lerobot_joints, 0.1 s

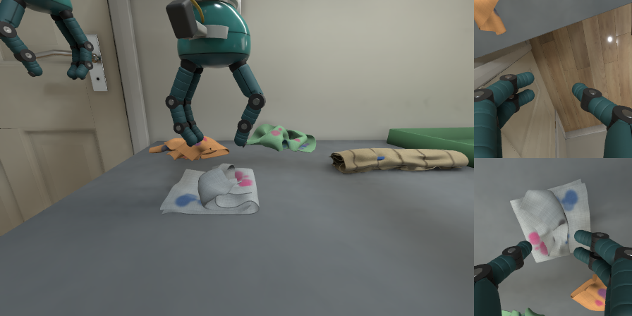R joints 152 35 -115 99 125 -60 -1, 455 28 89, 0 0 -100, 23 97 0, 50, tips 0 -34 146, 12 33 147, -12 33 147. L joints 135 80 -94 87 -70 93 -166, 558 316 185, 1 0 -100, -94 34 -1, 45, tips 0 32 145, 12 -30 147, -12 -30 146. Torso joints 356. Base. Head 0 18. Camera 185 0 141, 95 0 -31, 0 -100 0
{"right_j1.pos": 152.2, "right_j2.pos": 35.4, "right_j3.pos": -114.9, "right_j4.pos": 98.8, "right_j5.pos": 125.1, "right_j6.pos": -59.7, "right_j7.pos": -1.1, "right_grip.pos": 40, "right_thumb_x.pos": 0.0, "right_thumb_y.pos": -34.2, "right_thumb_z.pos": 145.6, "right_index_x.pos": 11.5, "right_index_y.pos": 33.1, "right_index_z.pos": 146.6, "right_middle_x.pos": -11.5, "right_middle_y.pos": 33.1, "right_middle_z.pos": 146.7, "left_j1.pos": 134.7, "left_j2.pos": 80.4, "left_j3.pos": -94.0, "left_j4.pos": 86.9, "left_j5.pos": -70.2, "left_j6.pos": 92.7, "left_j7.pos": -165.7, "left_grip.pos": 36, "left_thumb_x.pos": 0.0, "left_thumb_y.pos": 31.9, "left_thumb_z.pos": 145.4, "left_index_x.pos": 11.5, "left_index_y.pos": -30.3, "left_index_z.pos": 146.7, "left_middle_x.pos": -11.5, "left_middle_y.pos": -30.2, "left_middle_z.pos": 146.3, "t1.pos": 355.9, "forward.pos": 0.0, "left.pos": 0.0, "turn_left.pos": 0.0, "pan.pos": 0.0, "tilt.pos": 17.9}

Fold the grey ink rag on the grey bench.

{"right_j1.pos": 151.8, "right_j2.pos": 35.9, "right_j3.pos": -115.4, "right_j4.pos": 99.3, "right_j5.pos": 124.5, "right_j6.pos": -59.2, "right_j7.pos": 7.3, "right_grip.pos": 33, "right_thumb_x.pos": 0.0, "right_thumb_y.pos": -28.2, "right_thumb_z.pos": 144.6, "right_index_x.pos": 11.5, "right_index_y.pos": 29.1, "right_index_z.pos": 145.6, "right_middle_x.pos": -11.5, "right_middle_y.pos": 29.1, "right_middle_z.pos": 145.7, "left_j1.pos": 134.6, "left_j2.pos": 80.3, "left_j3.pos": -94.0, "left_j4.pos": 86.9, "left_j5.pos": -70.2, "left_j6.pos": 92.5, "left_j7.pos": -165.7, "left_grip.pos": 36, "left_thumb_x.pos": 0.0, "left_thumb_y.pos": 31.8, "left_thumb_z.pos": 145.4, "left_index_x.pos": 11.5, "left_index_y.pos": -30.6, "left_index_z.pos": 146.8, "left_middle_x.pos": -11.5, "left_middle_y.pos": -30.4, "left_middle_z.pos": 146.4, "t1.pos": 356.7, "forward.pos": 0.1, "left.pos": -0.2, "turn_left.pos": 0.0, "pan.pos": 0.0, "tilt.pos": 17.9}
